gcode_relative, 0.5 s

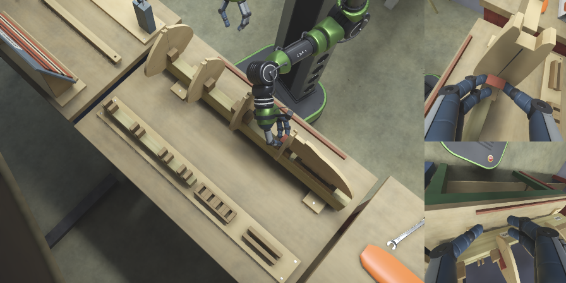R 227 -71 142, 29 50 -81, -48 81 33, 41, tips 0 -29 145, 12 29 147, -12 29 146. L 357 393 181, -20 54 -82, 85 51 12, 19, tips 0 19 145, 12 -21 147, -12 -12 145. Base. Camera 783 665 1424, -18 -29 -94, -84 54 -1

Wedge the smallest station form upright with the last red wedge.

T1 G91 G1 X-0.1 Y-0.3 Z0.0 A0.0 B0.0 C0.0 S41.1
T2 G91 G1 X0.5 Y0.3 Z-2.5 A0.0 B0.0 C0.0 S18.4
T2 M100 (thumb) 0.0 7.7 1.7
T2 M100 (index) 0.0 -14.1 3.9
